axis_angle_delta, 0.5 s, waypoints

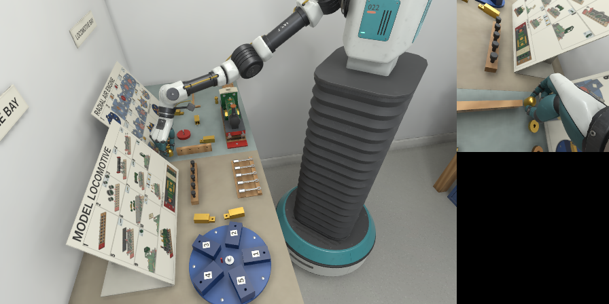R 538 -529 878, 0 0 -100, 97 25 0, 7, tips 15 32 124, 15 65 125, 6 44 67, -9 40 59, -20 38 54. Base. Camera 965 166 1553, -55 -49 -67, -61 79 -8

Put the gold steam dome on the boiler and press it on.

position: -1.2 2.7 13.7; rotation: -0.01 -0.23 0.97 4.7; gripper: 0.0; thumb: 0.4 2.9 -1.2; index: 0.5 -3.0 -1.3; middle: 0.0 0.0 0.0; ring: 0.0 0.0 -0.1; little: 0.1 0.0 0.0
base: 0.0 0.0 0.0
